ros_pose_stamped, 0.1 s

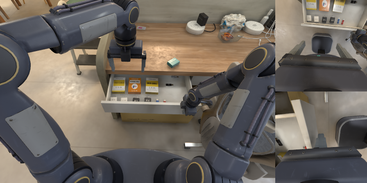R 428 -269 67, 7 0 -100, -100 0 -7, 0. L 443 53 415, 0 0 -100, 0 -100 0, 110. Camera 45 1 829, 57 2 -82, 3 -100 0
right_pose: {position: {x: 0.4282, y: -0.2691, z: 0.0674}, orientation: {x: -0.706, y: 0.708, z: -0.022, w: 0.025}}
right_gripper: {position: 0.0000}
left_pose: {position: {x: 0.4428, y: 0.0535, z: 0.4152}, orientation: {x: -1.000, y: 0.000, z: 0.001, w: 0.001}}
left_gripper: {position: 0.1100}

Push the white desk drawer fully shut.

right_pose: {position: {x: 0.4299, y: -0.2695, z: 0.0626}, orientation: {x: -0.706, y: 0.708, z: -0.023, w: 0.025}}
right_gripper: {position: 0.0001}
left_pose: {position: {x: 0.4425, y: 0.0534, z: 0.4154}, orientation: {x: -1.000, y: 0.000, z: 0.000, w: 0.000}}
